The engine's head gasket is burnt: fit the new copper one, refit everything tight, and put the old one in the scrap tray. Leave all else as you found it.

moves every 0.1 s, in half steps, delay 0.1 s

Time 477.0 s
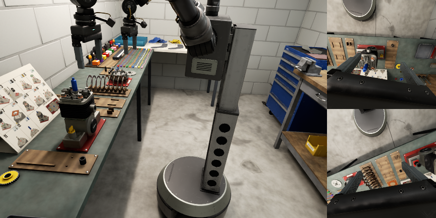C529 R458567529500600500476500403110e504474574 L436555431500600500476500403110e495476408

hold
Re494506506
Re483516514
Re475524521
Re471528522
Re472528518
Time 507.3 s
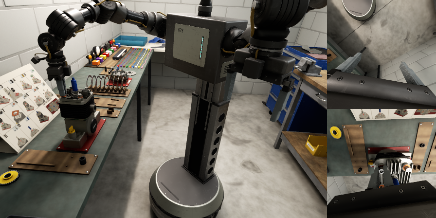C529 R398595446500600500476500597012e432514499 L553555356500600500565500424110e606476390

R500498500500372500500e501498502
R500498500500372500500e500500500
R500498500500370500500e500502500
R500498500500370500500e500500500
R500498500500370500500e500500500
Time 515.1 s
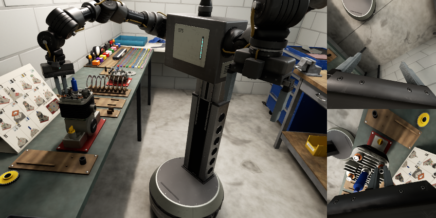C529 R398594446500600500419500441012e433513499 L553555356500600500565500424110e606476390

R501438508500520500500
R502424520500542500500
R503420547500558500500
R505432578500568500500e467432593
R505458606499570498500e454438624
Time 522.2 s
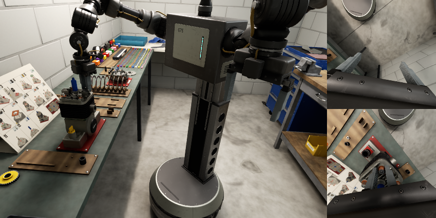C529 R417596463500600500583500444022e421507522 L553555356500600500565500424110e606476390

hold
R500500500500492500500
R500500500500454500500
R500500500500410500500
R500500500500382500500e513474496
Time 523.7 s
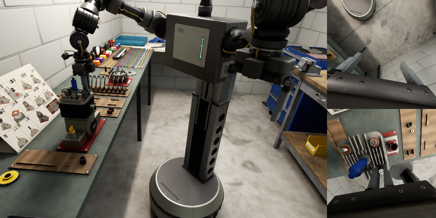C529 R417596463500600500497500600012e423502521 L553555356500600500565500424110e606476390

R498498501498374501500
R498498501498376501500e499500503
R497498499500374500500e500500500
R497498499500376500500e498504501
R497498499498376501500
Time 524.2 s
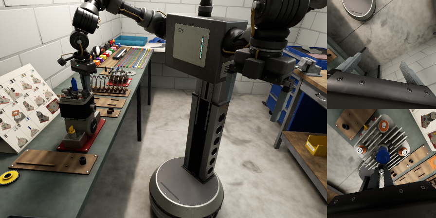C529 R417596463500600500411500545012e423502521 L553555356500600500565500424110e606476390

R499498498498376501500e501498502
R499498498498376501500
R500498500500376500500e499502503
R500498500500374500500e498504501
R500498500500376500500
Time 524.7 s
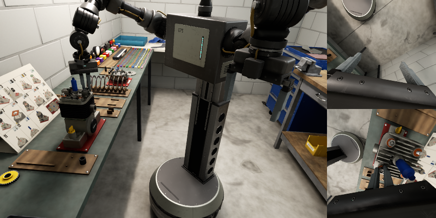C529 R417596463500600500417500444012e424502520 L553555356500600500565500424110e606476390

R500498500500382500500
R500498500500422500500
hold
hold
hold
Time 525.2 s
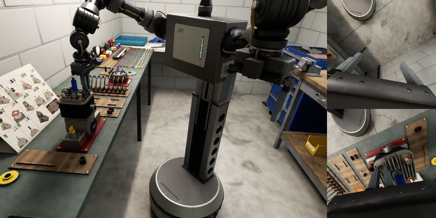C529 R417596463500600500479500402012e425500520 L553555356500600500565500424110e606476390

hold
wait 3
R500498500500500500510
R500498500500500500509
hold
hold
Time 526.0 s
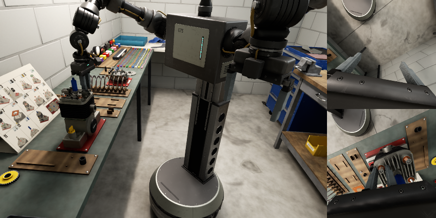C529 R416596463500600500479500402022e425500520 L553555356500600500565500424110e606476390

R501500502500526500500
R500500500500574500500
R500500500500614500500
R500500500500630500500
R501500502500632500500
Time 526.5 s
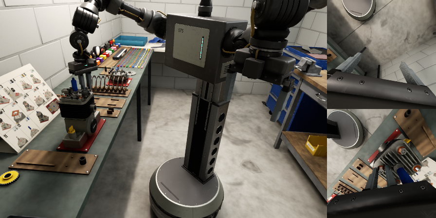C529 R417596463500600500433500426021e423503521 L553555356500600500565500424110e606476390

R500500500500632500500
R500500500500630500500e491516505
R500500500500630500500e496506501
R500500500500630500500
R501500502500632500500e499502503
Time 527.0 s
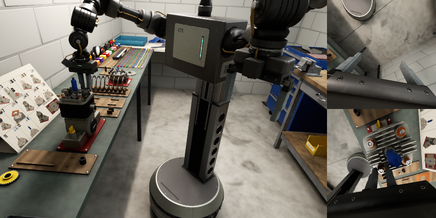C529 R417596463500600500408500539021e420508522 L553555356500600500565500424110e606476390

R501500502500632500500e500500500
R500498500500632500500e504492499
R500500500500632500500
R501500502500630500500e502496499
R501500502500630500500
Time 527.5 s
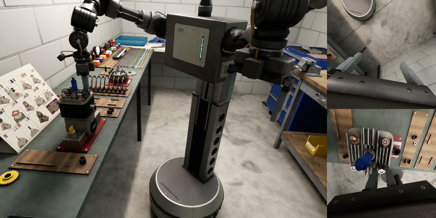C529 R417596463500600500484500599021e420508522 L553555356500600500565500424110e606476390

R500498500500632500500e503494497
R500500500502632499500e501500497
R500500500500632500500e503494497
R500502500500632500500e500502500
R500500500500632500500e500500500
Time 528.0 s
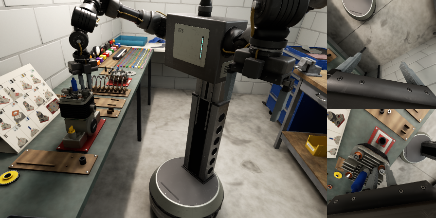C529 R417596463500600500582500558021e420508522 L553555356500600500565500424110e606476390

R500498500499632498500e499502498
R501498502500630500500e501496502
R501500502500624500500
R500500500500610500500e496510501
R500500500500578500479
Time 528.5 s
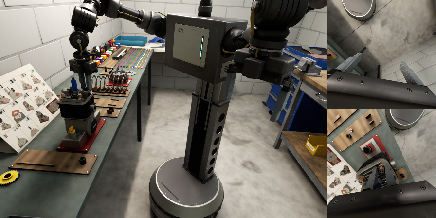C529 R417596463500600500589500454021e420508522 L553555356500600500565500424110e606476390

R500500500500540500500
hold
hold
hold
hold
R500500500500474500500
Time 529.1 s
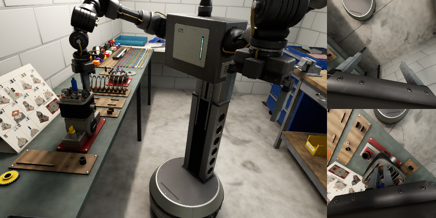C529 R417596463500600500574500433012e420510522 L553555356500600500565500424110e606476390

R500500500500426500500
R500500500500388500500e510478497
R500500500500374500500
R500500500500372500500
R498500501500374500500e513474496
